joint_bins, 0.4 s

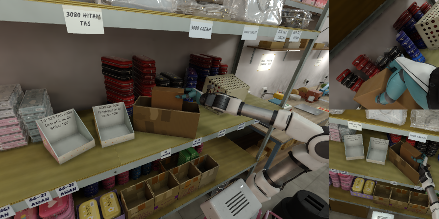R joints -17 -28 -13 120 -61 12 140, 724 -102 236, 81 55 -19, 56 -83 -1, 62, tips 14 9 125, 21 86 126, 3 86 124, -13 87 121. Camera 244 558 567, 58 -67 -47, -73 -68 7

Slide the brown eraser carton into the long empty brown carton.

131 128 130 130 127 126 130 126 128 128 128 128 128 128 128 128 128 128 128 128
